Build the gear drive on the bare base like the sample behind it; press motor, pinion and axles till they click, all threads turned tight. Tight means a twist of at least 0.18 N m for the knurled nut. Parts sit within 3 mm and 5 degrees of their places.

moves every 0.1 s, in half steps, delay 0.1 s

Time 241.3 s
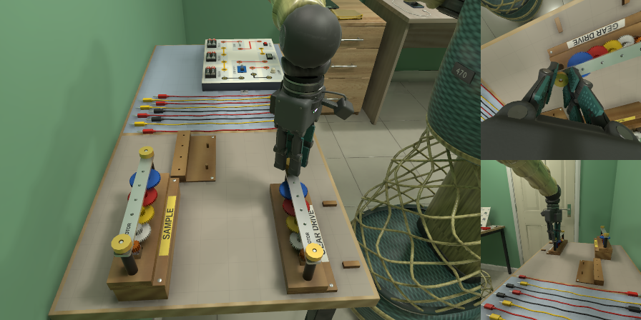C540 R526599367500600500436500424021e523517486

R500500500500592500500e505480494
R500500500500600500500e506476492
R500500500501600498500
R500500500501600498500e508474494
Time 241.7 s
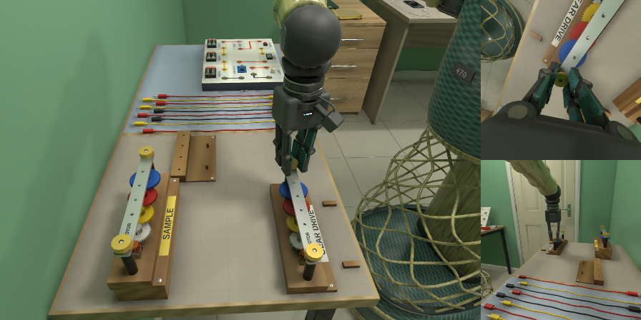C540 R526599367500600500401500486021e525511484

R500500500500600500500
R500500500500602500500e509472492
R500500500500604500500e509474492
R501500498500606500500
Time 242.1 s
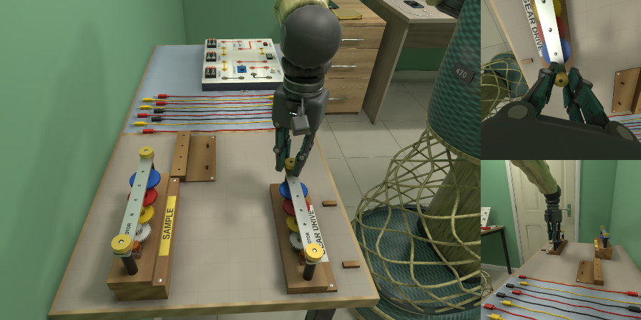C540 R526599367500600500420500560021e527506483

R501500498500606500500e513466487
R501500498500604500500
R501500498500604497500e513466487
R501500498498606499500e514466486
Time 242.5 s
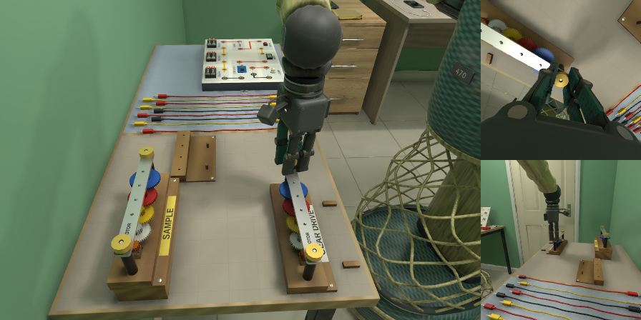C540 R526599367500600500488500599021e530498479

R501500498500606500500e517464483
R501500498500604500500
R501500498500604500500e522458479
R501500498500604500500
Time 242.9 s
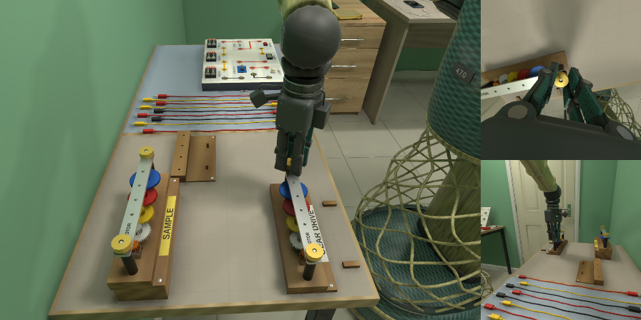C540 R526599367500600500563500578021e534489475

R501500498498596499500e523460478
R501500498500564500500
R501500498500518500510
R501500498500460500500e487522513
